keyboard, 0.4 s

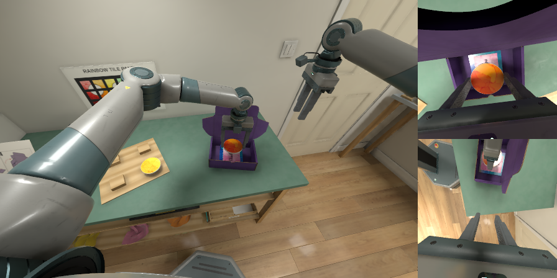R 363 355 488, 0 100 -1, 8 1 100, 44. L 120 556 493, 0 100 0, 100 0 -10, 95. Base. Head 9 46. Camera 657, 0 72 69, 100 0 0

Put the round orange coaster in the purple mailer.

L> f31 w4 x10
